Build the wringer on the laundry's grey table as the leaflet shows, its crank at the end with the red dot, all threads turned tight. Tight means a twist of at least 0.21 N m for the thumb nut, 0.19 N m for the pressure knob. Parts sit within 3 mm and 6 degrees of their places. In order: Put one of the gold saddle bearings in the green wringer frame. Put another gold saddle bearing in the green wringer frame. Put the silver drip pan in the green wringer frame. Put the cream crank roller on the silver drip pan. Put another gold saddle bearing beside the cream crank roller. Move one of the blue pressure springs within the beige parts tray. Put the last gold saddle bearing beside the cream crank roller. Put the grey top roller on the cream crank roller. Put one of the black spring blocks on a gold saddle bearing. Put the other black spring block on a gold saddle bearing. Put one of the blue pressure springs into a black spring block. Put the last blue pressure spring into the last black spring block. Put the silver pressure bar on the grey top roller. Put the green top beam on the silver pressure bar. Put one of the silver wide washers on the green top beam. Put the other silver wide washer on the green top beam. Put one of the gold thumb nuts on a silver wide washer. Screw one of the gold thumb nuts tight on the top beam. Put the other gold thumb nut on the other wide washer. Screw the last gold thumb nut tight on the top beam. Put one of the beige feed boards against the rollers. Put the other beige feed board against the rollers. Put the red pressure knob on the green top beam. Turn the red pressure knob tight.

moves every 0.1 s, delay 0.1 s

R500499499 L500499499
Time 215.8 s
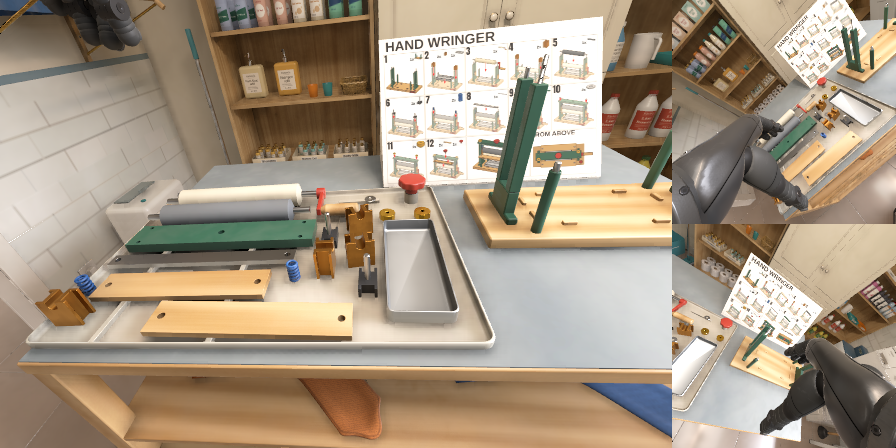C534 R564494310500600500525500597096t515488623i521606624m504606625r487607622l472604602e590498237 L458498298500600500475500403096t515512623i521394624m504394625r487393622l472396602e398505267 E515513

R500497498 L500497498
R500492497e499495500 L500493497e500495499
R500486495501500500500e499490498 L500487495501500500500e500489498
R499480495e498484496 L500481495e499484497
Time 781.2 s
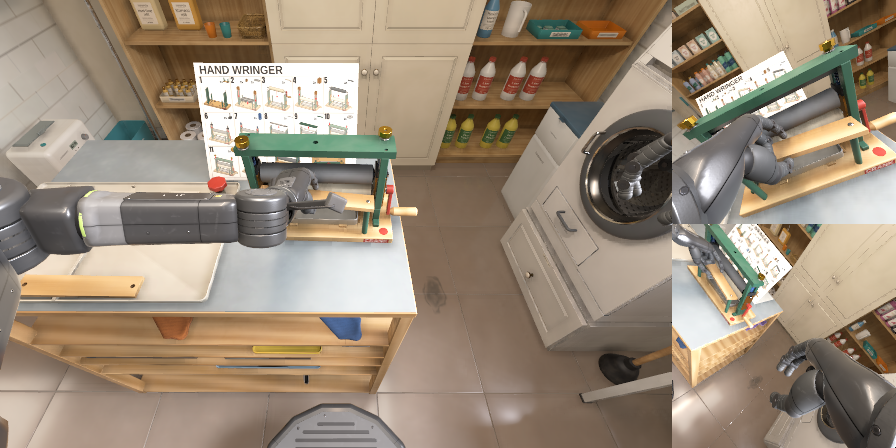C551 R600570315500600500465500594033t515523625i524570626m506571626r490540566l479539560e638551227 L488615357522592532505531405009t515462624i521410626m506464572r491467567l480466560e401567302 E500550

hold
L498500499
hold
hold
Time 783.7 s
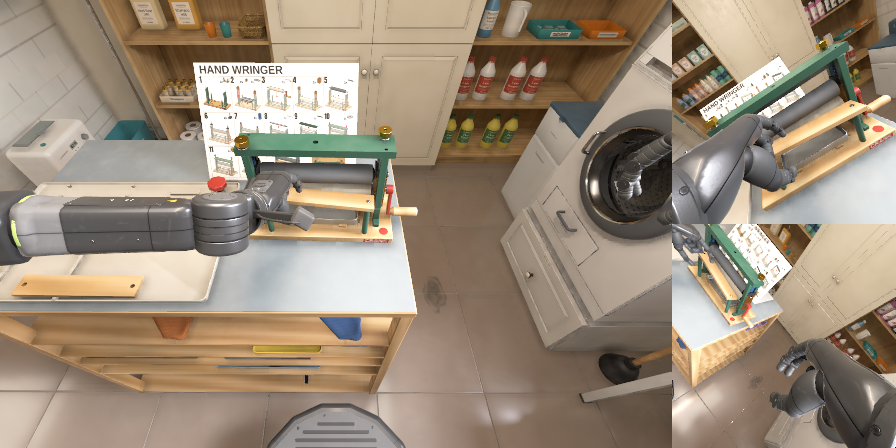C551 R600569315500600500465500594033t515523625i524570626m506571626r490540566l479539560e638551227 L477612350518593531489534406023t515474625i521407625m506464572r491467567l480466560e389562294 E500550

L475500491502510506500
L475499492502509506500e479488477
L477499492501508506500
L485500495501505504500
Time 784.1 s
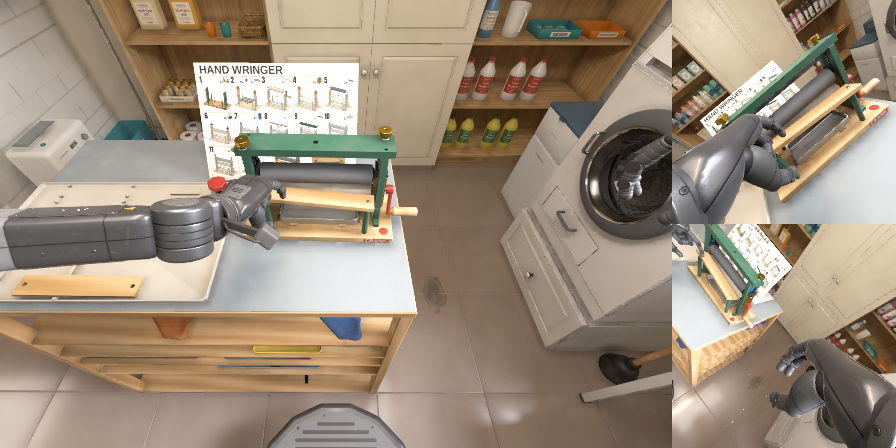C551 R600570315500600500465500594033t515523625i524570626m506571626r490540566l479539560e638551227 L468612347514594532474535410023t515474625i521407625m506464572r491467567l480466560e381559285 E500550

L493501497500503502500
L499500500
hold
hold
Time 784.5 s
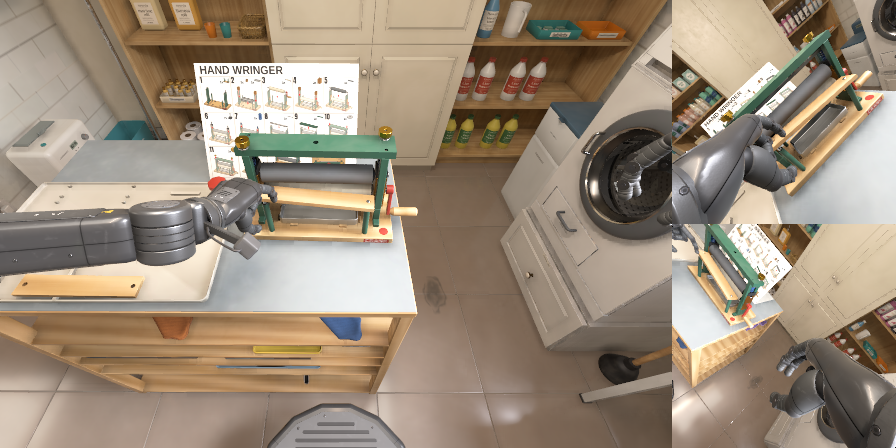C551 R600570315500600500465500594033t515523625i524570626m506571626r490540566l479539560e638551227 L464613345512594532468534412023t515474625i521407625m506464572r491467567l480466560e378557281 E500550

hold
hold
L499499501
hold
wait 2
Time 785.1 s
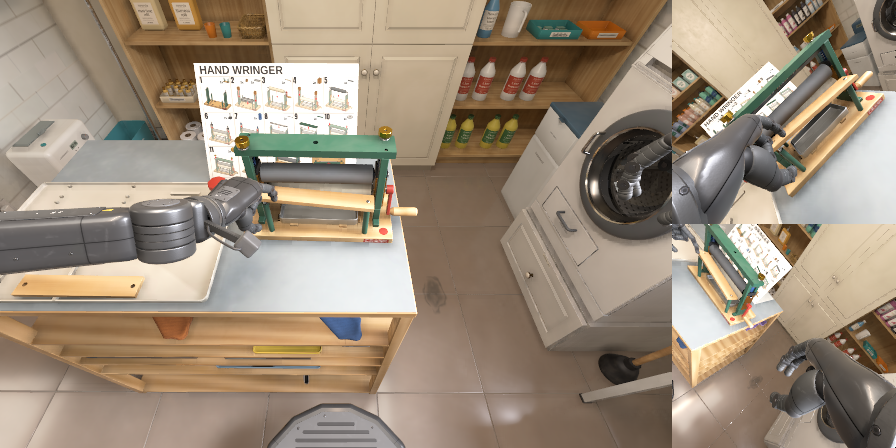C551 R600570315500600500465500594033t515523625i524570626m506571626r490540566l479539560e638551227 L464612346512594532468534412023t515474625i521407625m506464572r491467567l480466560e378557281 E500550

Li500500501
Li501490498
hold
Li500490498
Li500491497
Li500492498
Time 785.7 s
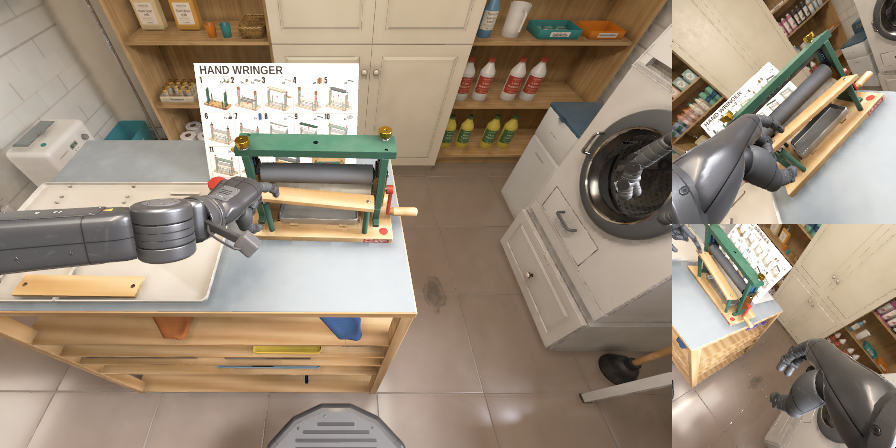C551 R600570315500600500465500594033t515523625i524570626m506571626r490540566l479539560e638551227 L464612346512594532468534412028t515474625i522397623m506464572r491467567l480466560e378557281 E500550

Li501493498
hold
Li501495498
Li500494498
hold
Li500496498
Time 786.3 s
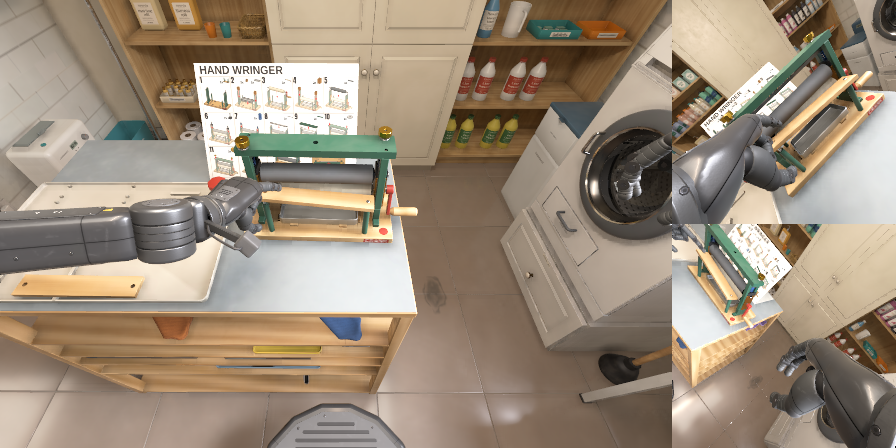C551 R600570315500600500465500594033t515523625i524570626m506571626r490540566l479539560e638551227 L464612346512594532468534412035t515474625i523383619m506464572r491467567l480466560e378557281 E500550

hold
L498503503
L495509508
L493514512
L492516514
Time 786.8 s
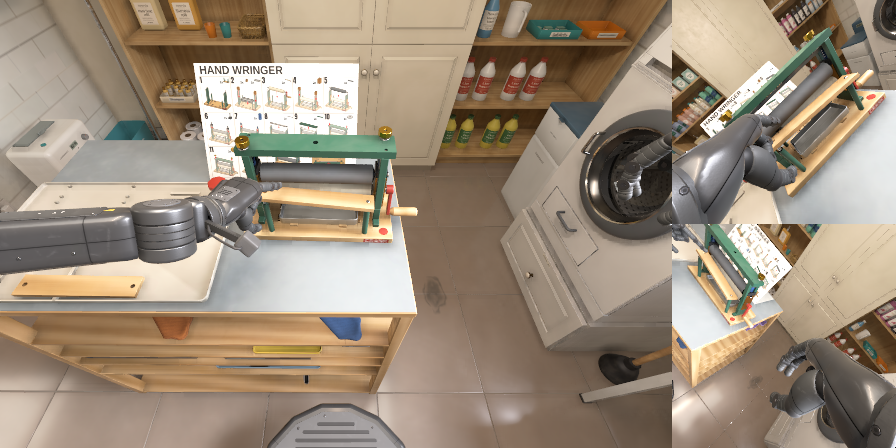C551 R600570315500600500465500594033t515523625i524570626m506571626r490540566l479539560e638551227 L464614347512594532468534412037t515474625i523380617m506464572r491467567l480466560e378557282 E500550

L494514511
L496510506
L498507502
L499506500
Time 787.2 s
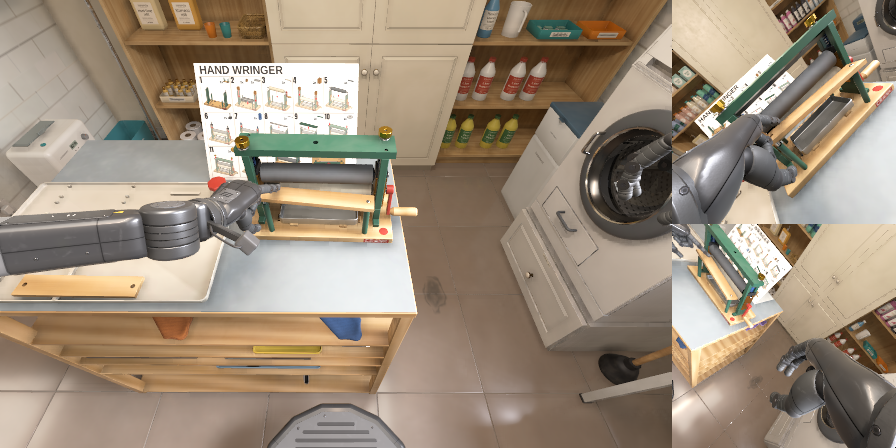C551 R600570315500600500465500594033t515523625i524570626m506571626r490540566l479539560e638551227 L462619351512594532468534412037t515474625i523380617m506464572r491467567l480466560e379560282 E500550

L499505500
hold
L499501500
L499500499i500499499
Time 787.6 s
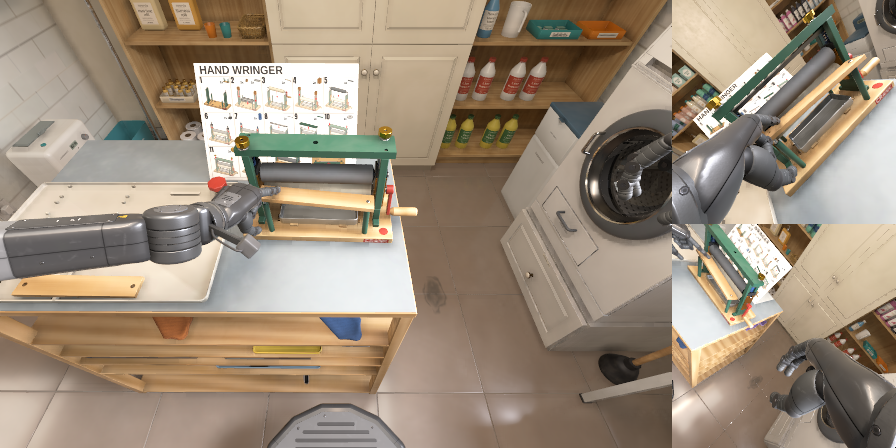C551 R600570315500600500465500594033t515523625i524570626m506571626r490540566l479539560e638551227 L461621351512594532468534412037t515474625i523379617m506464572r491467567l480466560e379561282 E500550

L499500498i500497498
L499500498i500496498
L499500498
L499500498
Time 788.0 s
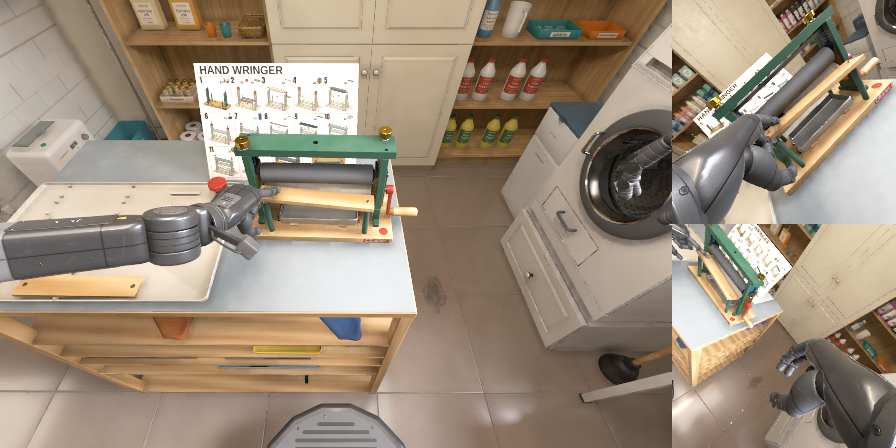C551 R600570315500600500465500594033t515523625i524570626m506571626r490540566l479539560e638551227 L461621351512594532468534412038t515474625i523378616m506464572r491467567l480466560e378561282 E500550

L499500498i500503502
L499500498
L499499498
L500499498i500505503
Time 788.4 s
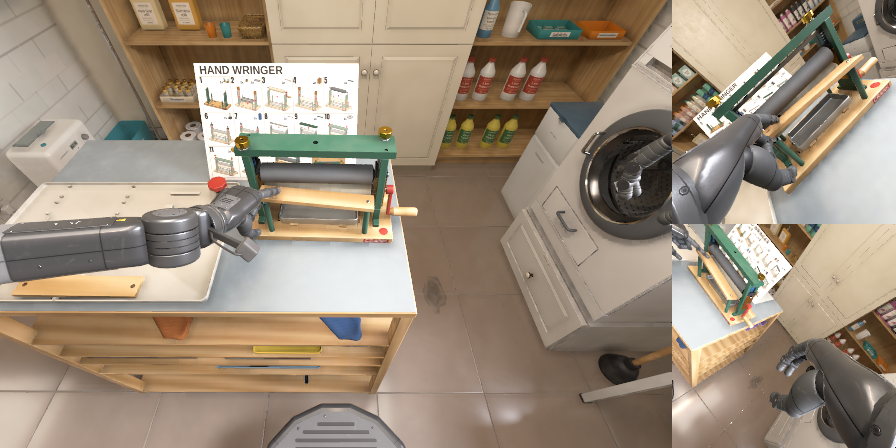C551 R600570315500600500465500594033t515523625i524570626m506571626r490540566l479539560e638551227 L461621350512594532468534412038t515474625i523377616m506464572r491467567l480466560e378562281 E500550

L500500498
L500500497
Li500502502
L499501497i501502501
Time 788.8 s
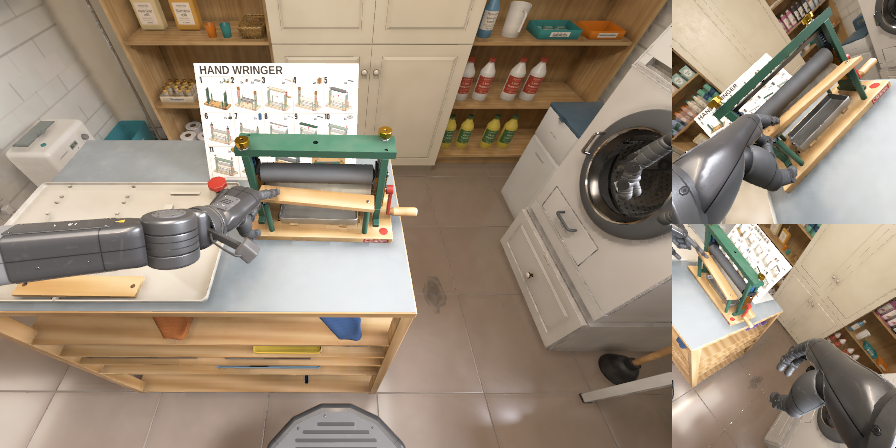C551 R600570315500600500465500594033t515523625i524570626m506571626r490540566l479539560e638551227 L461621349512594532468534412037t515474625i523379617m506464572r491467567l480466560e378562281 E500550

L499501498i501500500
L499501498i502498499
L499501498i502496498
Li502496498
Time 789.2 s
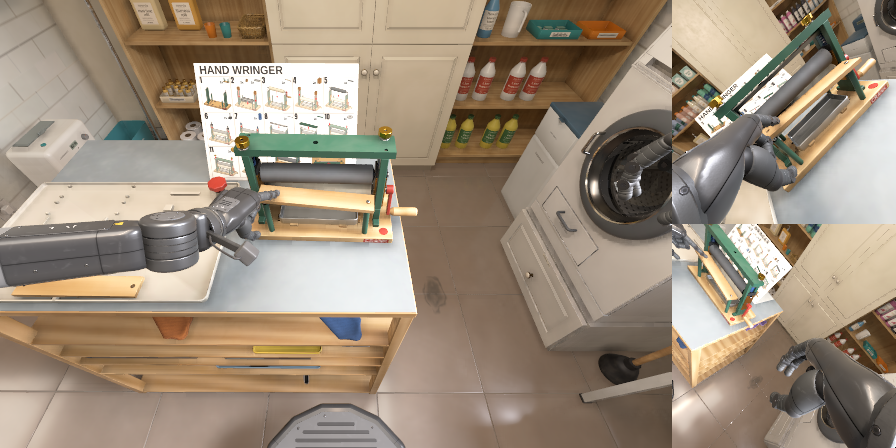C551 R600570315500600500465500594033t515523625i524570626m506571626r490540566l479539560e638551227 L461621348512594532468535412038t515474625i523378616m506464572r491467567l480466560e378562280 E500550

Li500498499
Li499501501
Li498505503
L499498501
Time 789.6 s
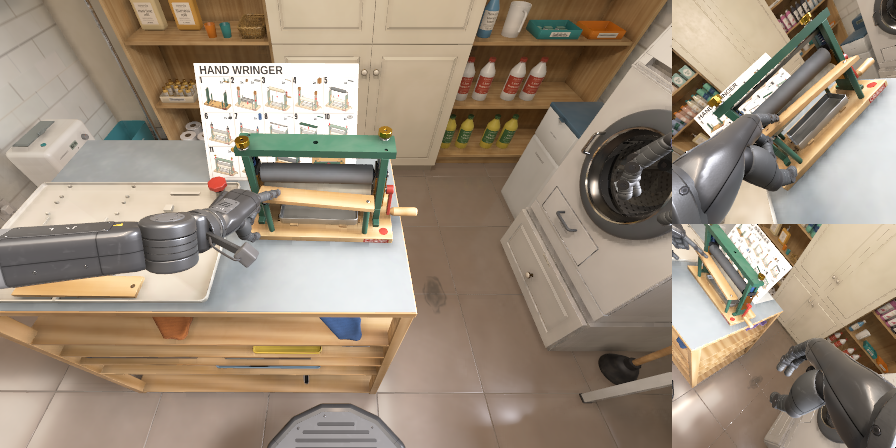C551 R600570315500600500465500594033t515523625i524570626m506571626r490540566l479539560e638551227 L461622348512594532468534412039t515474625i524375614m506464572r491467567l480466560e378562280 E500550

L499494500i499507504
L498490501i498507504
L493490504e496490497
L487494507i499500500
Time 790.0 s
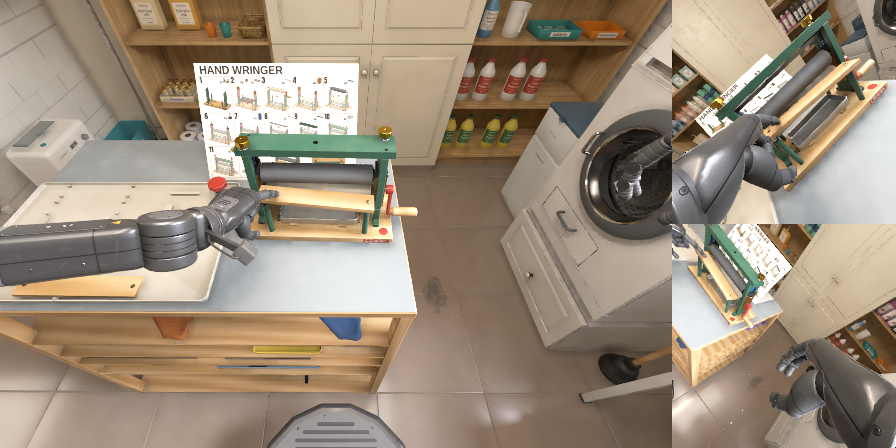C551 R600570315500600500465500594033t515523625i524570626m506571626r490540566l479539560e638551227 L461620348512594532468534412036t515474625i522382618m506464572r491467567l480466560e377561280 E500550

L483498508i501497499
L484500508
L489502506i501498499
L494505503
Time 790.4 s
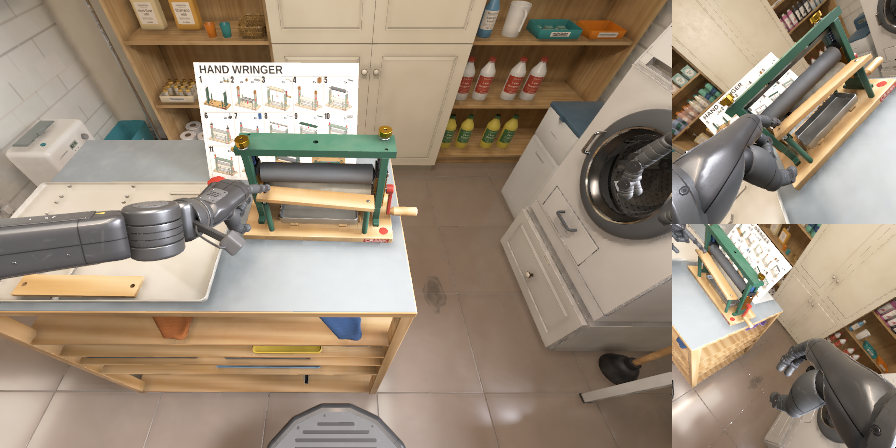C551 R600569315500600500465500594033t515523625i524570626m506571626r490540566l479539560e638551227 L456618351512594532468534412036t515474625i522382618m506464572r491467567l480466560e375558277 E500550

L498507501
L499507501
L500504500
Li500499500
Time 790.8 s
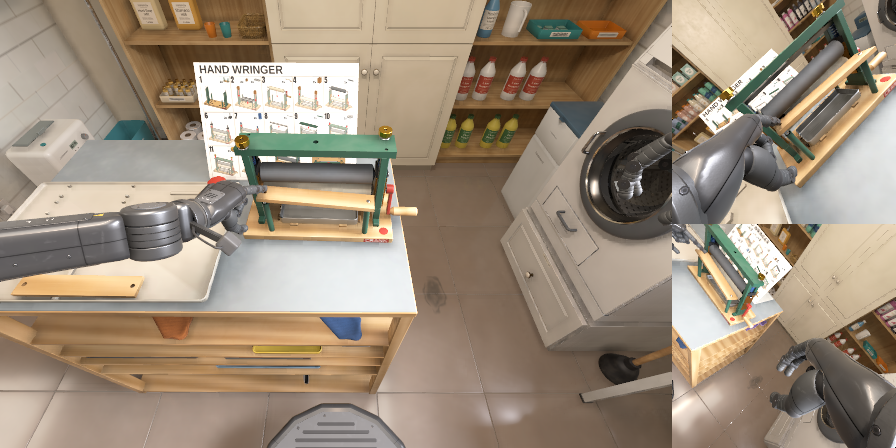C551 R600569315500600500465500594033t515523625i524570626m506571626r490540566l479539560e638551227 L455620351512594532468534412037t515474625i523380618m506464572r491467567l480466560e375559277 E500550

Li501498499
L499500499i501497498
L499500498i501496498
L500500498
